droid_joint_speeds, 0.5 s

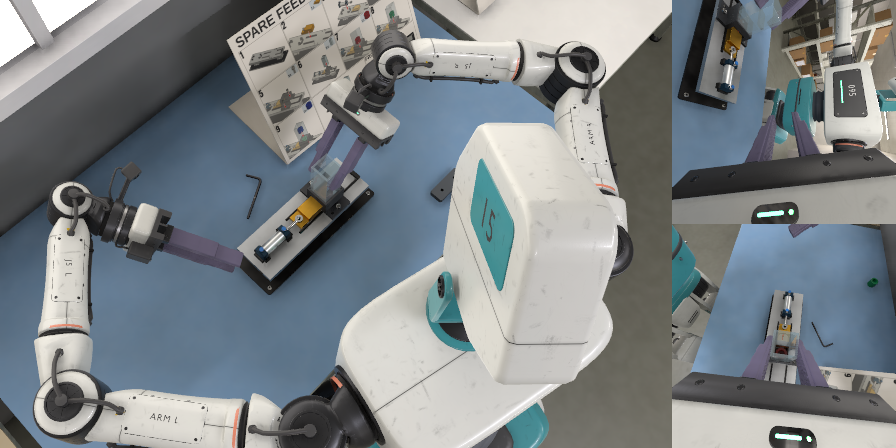R joints 91 38 -85 98 -64 72 -47, 435 -26 154, -14 54 -83, 97 25 0, 40. L joints 87 55 -91 79 -25 107 -11, 359 204 203, -64 -67 -38, -27 -26 93, 30. Torso joints 304. Base. Camera 0 277 1197, 30 -24 -92, -53 -85 4

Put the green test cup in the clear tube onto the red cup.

[0.02, 0.00, 0.01, -0.01, 0.02, 0.02, 0.01, 0.51, 0.10, 0.06, 0.04, -0.16, -0.44, -0.21, -0.10, 0.57, 0.000, 0.000, 0.000, 0.000]
